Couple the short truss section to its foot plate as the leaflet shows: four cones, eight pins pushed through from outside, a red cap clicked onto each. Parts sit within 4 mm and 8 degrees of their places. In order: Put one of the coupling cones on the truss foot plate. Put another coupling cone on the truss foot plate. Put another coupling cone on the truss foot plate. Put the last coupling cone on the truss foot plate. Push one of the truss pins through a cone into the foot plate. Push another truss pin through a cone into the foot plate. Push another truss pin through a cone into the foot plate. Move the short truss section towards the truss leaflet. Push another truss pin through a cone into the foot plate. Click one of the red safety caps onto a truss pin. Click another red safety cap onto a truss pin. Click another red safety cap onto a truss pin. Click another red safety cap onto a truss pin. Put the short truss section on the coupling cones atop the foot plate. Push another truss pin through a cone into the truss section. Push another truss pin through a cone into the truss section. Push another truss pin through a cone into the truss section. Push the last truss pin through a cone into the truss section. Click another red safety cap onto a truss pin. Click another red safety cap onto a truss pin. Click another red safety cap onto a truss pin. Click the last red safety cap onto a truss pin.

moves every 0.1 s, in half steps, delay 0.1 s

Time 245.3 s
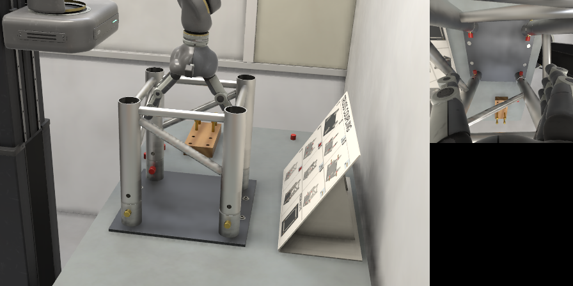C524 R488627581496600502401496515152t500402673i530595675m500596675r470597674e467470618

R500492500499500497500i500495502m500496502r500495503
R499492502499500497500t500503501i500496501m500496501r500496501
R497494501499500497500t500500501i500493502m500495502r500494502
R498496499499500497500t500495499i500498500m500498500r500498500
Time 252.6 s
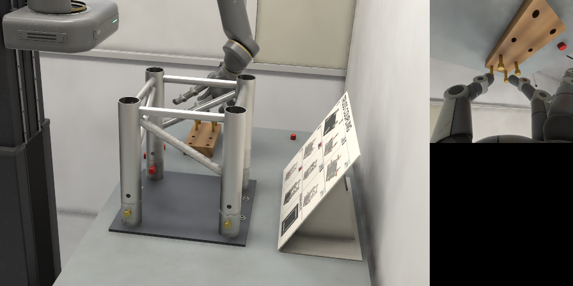C524 R505663685477585548407495464030t500472676i530625657m500525678r470623658e487511650

hold
hold
hold
hold
R499510497
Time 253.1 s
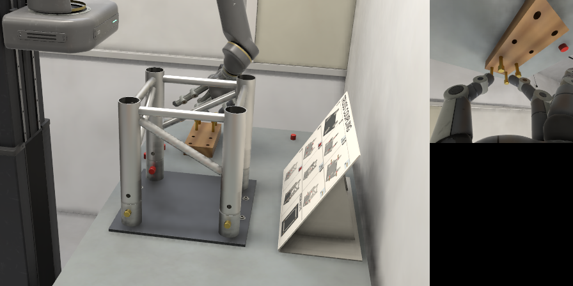C524 R505664685477585548407495464030t500472676i530625657m500525678r470623658e487513650

R497522496
R498526499
R500524500t500504500m500497500
R500518500t500511500m500489500
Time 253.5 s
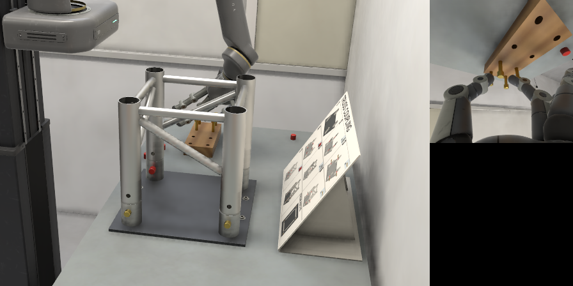C524 R504669685477585548407495464030t500472676i530625657m500525678r470623658e488516650

R499512497t500511500m500489500
R501506498t500507498i500498501m500490497r500500499
R500502500t500500501i500499500m500499500r500501499
Rt500508497i500498501m500487495r500500499
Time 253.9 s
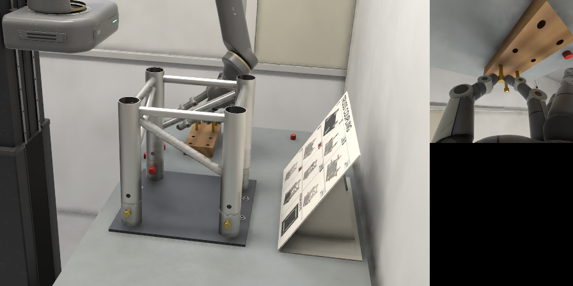C524 R505671685477585548407495464012t500481676i530623658m500516678r470621660e489519650

Rt500517493i500494505m500474488r500498501
Rt500525488m500463480r500495504
Ri500492506m500466481r500494504
Rt500523489i500492506m500467482r500496503
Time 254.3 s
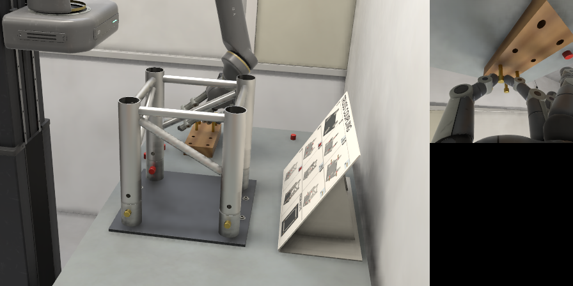C524 R504671685477585548407495464009t500482675i530618662m500514677r470614666e489519650

Rt500521490i500492505m500468483r500497502
R500498500t500521491i500492505m500469484
R500488500i500492505
R500476500t500520491i500492505m500470485r500502499
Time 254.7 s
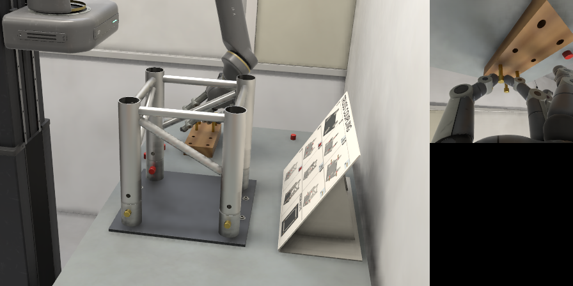C524 R504671685477585548407495464009t500482675i530608669m500514677r470606671e489519650

R500462500i500492504
R498454499i500492504
R500448500i500493504
R498452499498500499500i500495503m500471485
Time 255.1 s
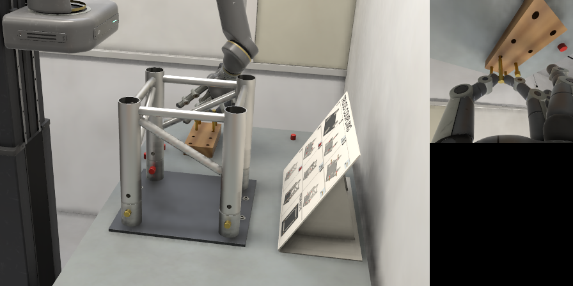C524 R504662685477585548407495464009t500482675i530598674m500515677r470608670e487512649

R489472491490506492500
R476492482482512488500
R469502478476516485500
R468504475473516483500
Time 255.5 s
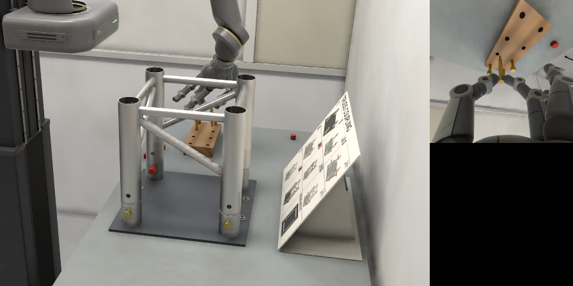C524 R501657682486590541405499470009t500482675i530595676m500515677r470608670e481502651

R468504475471516482500
R469504478470516484500
R466502479469516485500
R469502478469516485500
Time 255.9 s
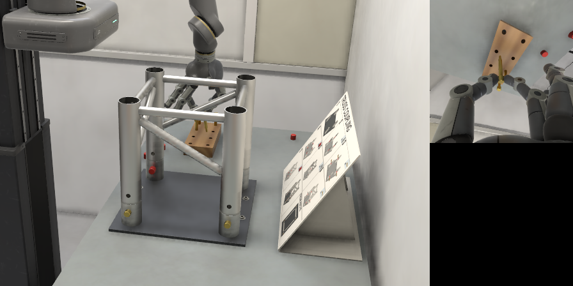C524 R496658677500597525402505480009t500482675i530595676m500515677r470608670e471496659

R469504478468514487500
R470506479468514487500
R472506480468516487500
R470508479467516489500e528508483
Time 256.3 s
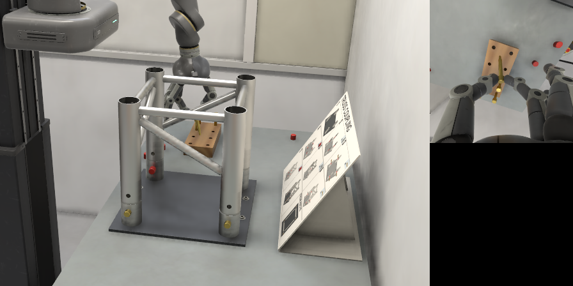C524 R489659671513599498401513491009t500482675i530595676m500515677r470608670e459494669

R473506478466516491500e530516487
R476506478467516493500
R471506482466516495500
R473504483465518497500
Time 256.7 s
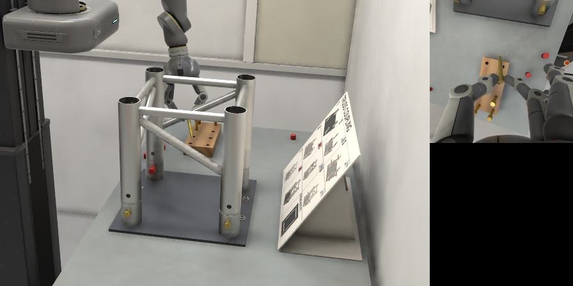C524 R483660666517595473402518499009t500482675i530595676m500515677r470608670e463497668

R476504482467518498500
R477502483469516499500
R476500485466516500500
R476500485466516500500
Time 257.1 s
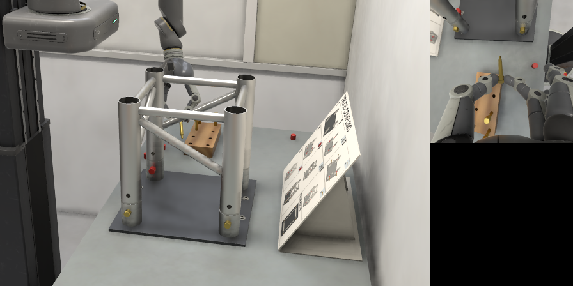C524 R477660661514584448402520507009t500482675i530595676m500515677r470608670e463505674

R479500484468516501500
R479500484468518501500
R479498484466518500500
R481500485468516501500
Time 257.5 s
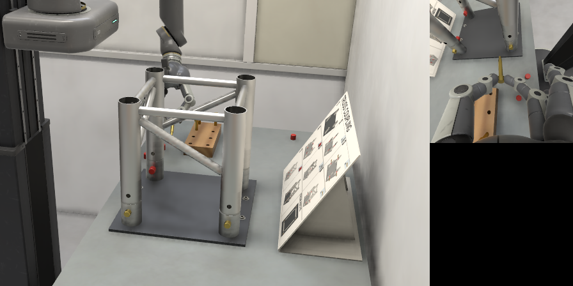C524 R472660657505569428404522514009t500482675i530595676m500515677r470608670e462516679

R482504483470514500500
R482510479475512500500
R487524470486508501500
R492534461496502500500
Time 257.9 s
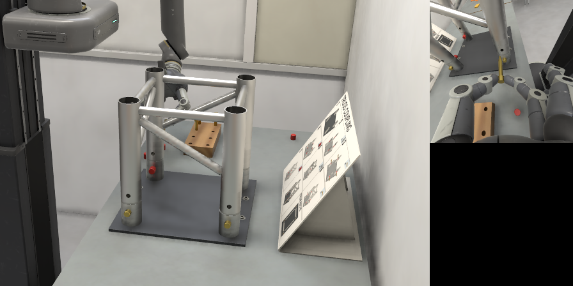C524 R468661653497553415405525519009t500482675i530595676m500515677r470608670e461529684

R495530459
R494522465
R496510475
R498502483
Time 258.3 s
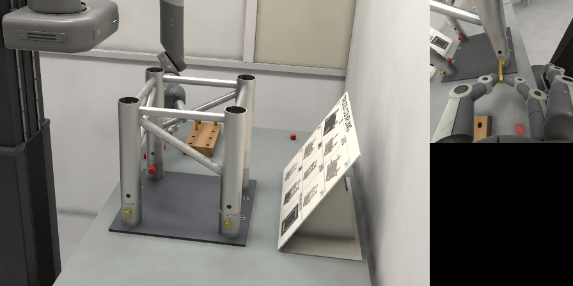C524 R467667645497552415405526519009t500482675i530595676m500515677r470608670e463534684

hold
R499500497
hold
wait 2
R499498497498502499500
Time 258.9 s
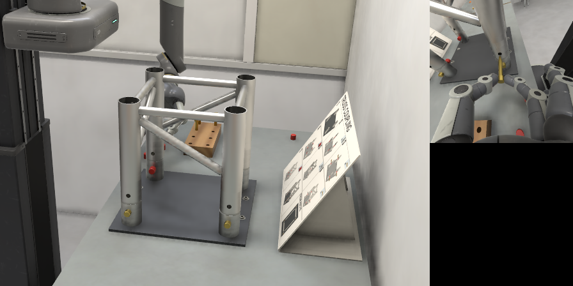C524 R467667643497552415405526519009t500482675i530595676m500515677r470608670e463534684

R501496494496506500500
R502498492496506503500
R500500491
R499500490
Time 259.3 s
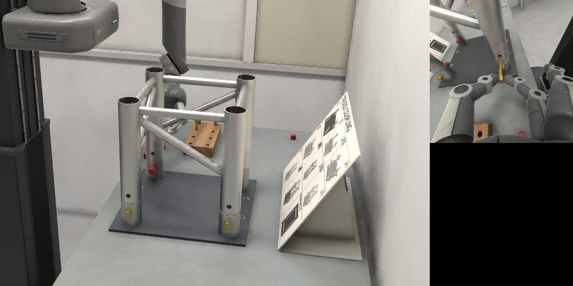C524 R467667642494550414406525521009t500482675i530595676m500515677r470608670e465535683

R499498490
R499498490
R499500490
R499500490
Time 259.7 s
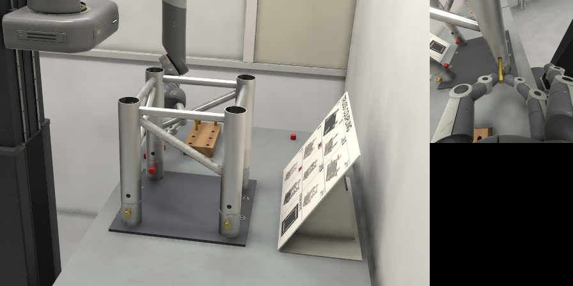C524 R466667640494551414406525521009t500482675i530595676m500515677r470608670e465535682

R499500490
R499500490
R499498490
R499498490
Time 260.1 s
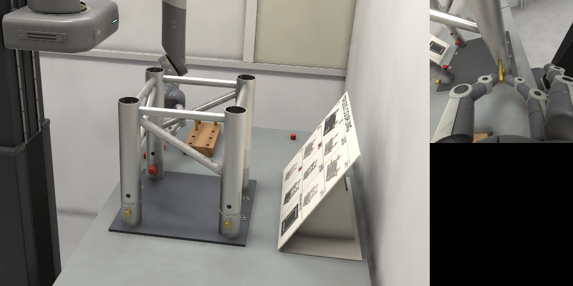C524 R466667638494551414406525521009t500482675i530595676m500515677r470608670e466534682

R499500490
R498500492
hold
hold
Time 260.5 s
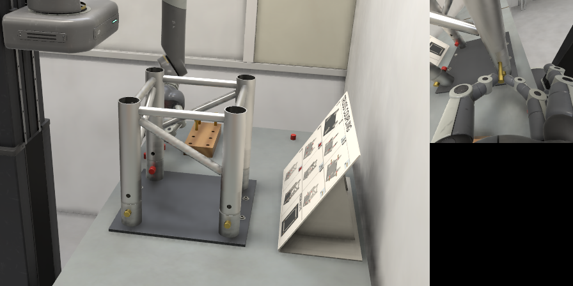C524 R466667636494550414406525521009t500482675i530595676m500515677r470608670e466534682

hold
R498500487
R497500473
R495498468
R496498470t500515494m500478490
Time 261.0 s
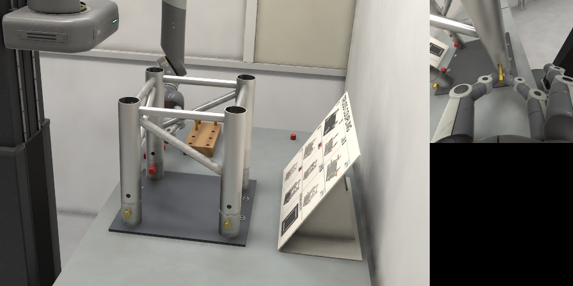C524 R465667633494550414406525521009t500482675i530595676m500515677r470608670e467534681

R496500475t500505498m500492497
R495500479t500499500m500501500
R496500486t500498500m500502500
Rt500497500m500502500
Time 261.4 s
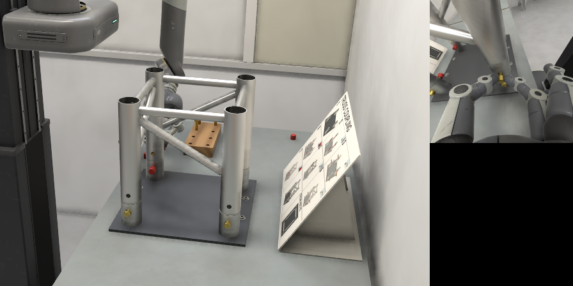C524 R464667627494550414406525521012t500481675i530595676m500516678r470608670e468533680

R500500500t500496500m500503500
Rt500494500i500515492m500505500r500508494
R501500507t500496500i500517491m500505500
R503500515i500520487r500509493
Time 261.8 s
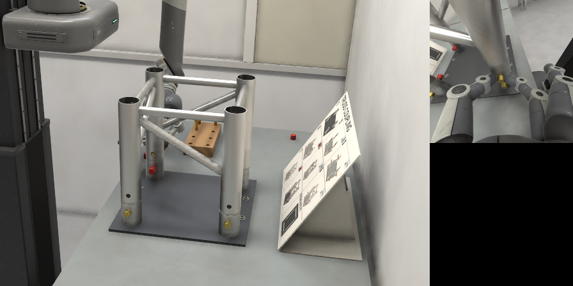C524 R464667627494550414406525521019t500477675i530598675m500520678r470610669e468533680

R505500521i500515489r500509492
R504500523t500503500i500513489m500496500r500509492
R502500517t500507500m500494500
Rt500506498i500502498m500490497r500501499
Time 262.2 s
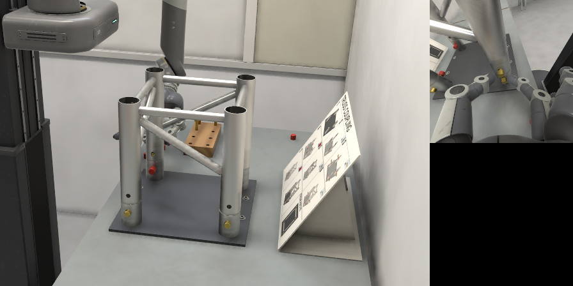C524 R465667631494551414406525521024t500475675i530620661m500522678r470621660e467534681

Rt500502500i500502499m500498500r500501499
R500500500t500503501m500497501
R501500498
R500500496t500503501m500497501
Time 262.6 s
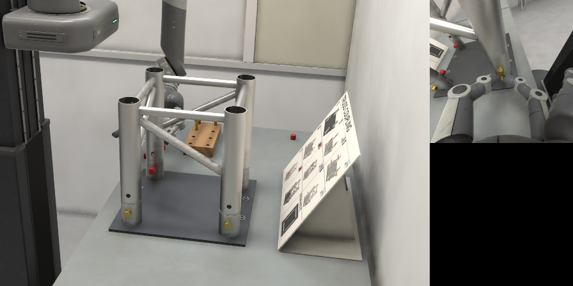C524 R465667632494550414406525521013t500480675i530625657m500516677r470624657e467534681

R499498490t500505498i500499501m500492497r500500501
R498498487t500514494i500496503m500478490r500496504
R498500487t500504499i500499500m500495498r500499501
R499500490t500501500i500498502m500498500r500496503
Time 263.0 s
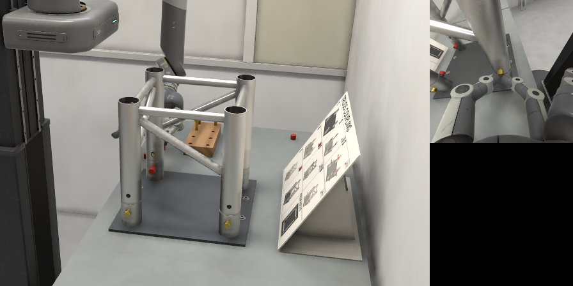C524 R465667631494550414406525521003t500484675i530624657m500510677r470625657e467533680

R499500493t500497502i500503497m500506503r500502498
hold
R499500497
Rt500498502i500503497
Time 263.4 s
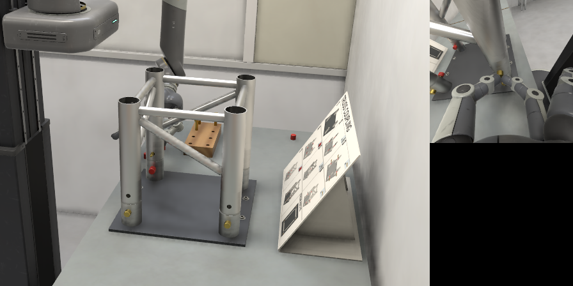C524 R465667629494551414406525521001t500486675i530622660m500511678r470623658e468533680

R500500500t500493502i500503497m500505500r500501499
R500498509t500483501i500503497m500513500
R502496522t500482500
R508492534509496500500t500490499i500503497
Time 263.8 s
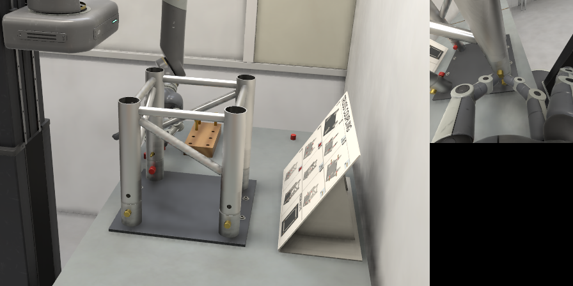C524 R465666630494550414406525521009t500483676i530619662m500515678r470624657e467533680

R515490540519492503500t500498499i500506494
R516490538528490506500t500502500
R516492536533488507500t500502500
R518492537535486508500
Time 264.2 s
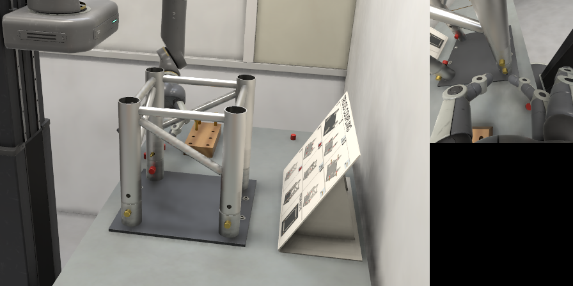C524 R467665638497561421404520519031t500471676i530618663m500525678r470625657e468525678

R518492537535486508500
R518492537535488508500
R519492536535486508500
R518492537535486508500
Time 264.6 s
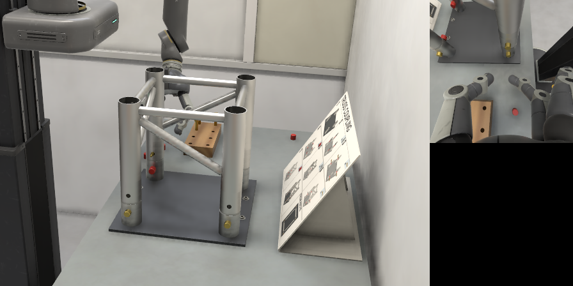C524 R471664647500579439401510513030t500472676i530619662m500525678r470625657e470512671

R518492537535488508500
R521492537535488508500
R520494534534486509500
R520494534535486508500
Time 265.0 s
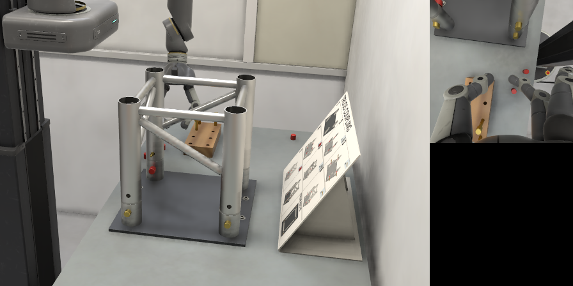C524 R475663655501591458400503506030t500472676i530619662m500525678r470625657e474502661

R519494536535486508500
R519494536536486509500
R520496534536488509500
R520496534535488508500
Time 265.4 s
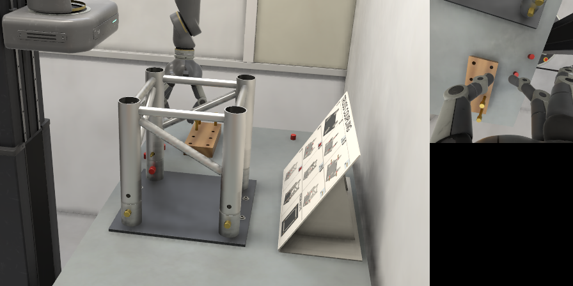C524 R480661665497599486400496493030t500472676i530619662m500525678r470625657e479497649

R519496536534486509500
R519498536535486510500
R522498535536488509500
R522498535536488509500
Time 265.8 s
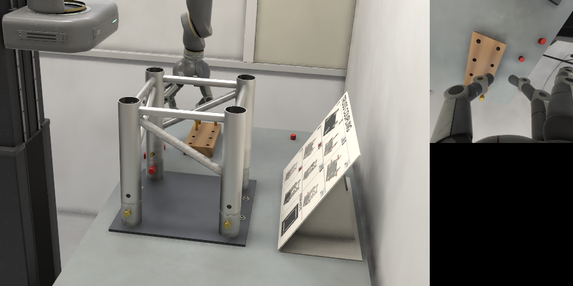C524 R484660674491599511402493481030t500472676i530619662m500525678r470625657e489500630

R521498537536486509500
R521498537536486509500
R520500534535488508500
R519508528528492506500
